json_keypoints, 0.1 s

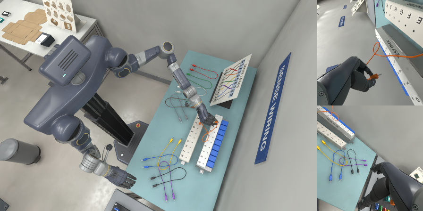R 322 -281 234, 0 0 -100, 100 0 0, 96, tips 15 -12 123, 21 106 124, 4 106 125, -13 107 122, -28 104 102. L 664 214 198, 91 12 -40, -17 98 -9, 1, tips 16 -35 124, 16 -57 126, 7 -45 62, -11 -43 56, -22 -42 51. Base. Camera 623 -216 1222, -28 35 -89, 89 43 -12
{"right": {"points": [322.0, -281.4, 353.8, 263.7, -281.3, 234.0, 379.7, -281.3, 233.7], "thumb": [14.9, -12.0, 123.1], "index": [21.1, 105.6, 124.2], "middle": [3.9, 106.3, 125.3], "ring": [-12.6, 106.7, 121.6], "little": [-28.2, 104.3, 102.2]}, "left": {"points": [555.0, 199.7, 245.3, 662.4, 224.2, 196.6, 666.0, 203.2, 198.5], "thumb": [16.1, -34.6, 124.1], "index": [16.2, -57.3, 125.8], "middle": [6.6, -44.7, 62.4], "ring": [-10.5, -43.4, 55.6], "little": [-22.0, -41.5, 50.7]}, "base": [0.0, 0.0, 0.000]}

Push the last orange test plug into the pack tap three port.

{"right": {"points": [321.6, -281.4, 354.0, 263.5, -281.2, 234.1, 379.5, -281.2, 234.0]}, "left": {"points": [561.6, 191.0, 228.7, 673.2, 203.9, 185.2, 674.8, 184.2, 188.1], "thumb": [17.6, -46.1, 120.6], "index": [17.8, -45.9, 122.3], "middle": [6.6, -43.9, 63.0], "ring": [-10.8, -43.7, 55.3], "little": [-21.3, -40.8, 50.9]}, "base": [0.0, 0.1, 0.000]}
